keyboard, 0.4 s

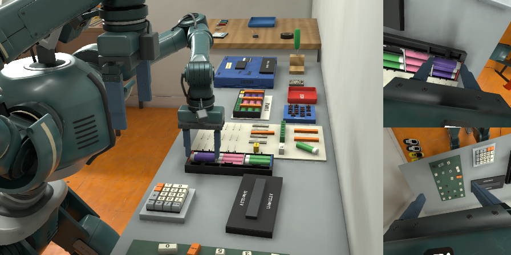R -101 250 680, 0 100 0, 22 0 98, 110. L 6 531 1084, 0 100 0, -98 0 20, 64. Base. Camera 577, -2 39 92, 100 4 0

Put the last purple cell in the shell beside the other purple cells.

L> a1 f9 x10
